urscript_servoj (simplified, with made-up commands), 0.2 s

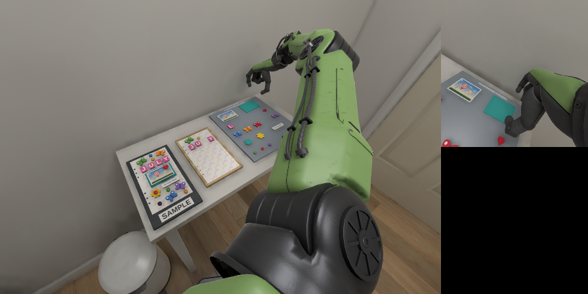R joints -53 108 35 54 124, 428 -708 89, 3 15 -99, 97 -23 -1, 39, tips 15 10 116, 15 84 117, 6 44 74, -10 40 66. Torso joints 571. Base. Head -51 48. Camera 99 -62 517, 42 -52 -75, -78 -63 0
servoj([-0.9237, 1.8858, 0.6194, 0.9339, 2.1667])
rq_move(151)
set_thumb([0.015, 0.010, 0.116])
set_index([0.015, 0.084, 0.117])
set_middle([0.006, 0.044, 0.074])
set_ring([-0.010, 0.040, 0.066])
set_torso([0.571])
set_base([0.000, 0.000, 0.0000])
set_head([-0.8928, 0.8409])

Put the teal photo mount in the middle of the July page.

servoj([-0.9226, 1.8916, 0.6021, 0.9547, 2.1727])
set_middle([0.007, 0.044, 0.074])
set_torso([0.544])
set_base([0.000, 0.000, -0.0004])
set_head([-0.8910, 0.8410])
